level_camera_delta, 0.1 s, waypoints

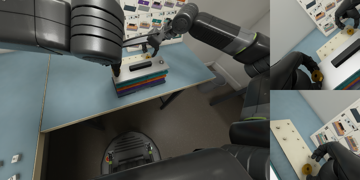R 98 344 436, 0 100 0, -71 0 71, 41, tips 15 19 124, 24 75 126, 7 75 125, -10 40 66, -21 39 59. L -61 273 237, 0 100 0, 27 0 -96, 23, tips 14 -28 124, 23 -67 125, 6 -65 125, -10 -43 56, -22 -42 51. Base. Camera 400, 4 87 48, 100 -5 0

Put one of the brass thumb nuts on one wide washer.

R500505500500500500501t500499500i500501500m500501500r500501500l500499500 L500496499500500500486t503482494i499512497m500507498r500500500l500500500 B500500500
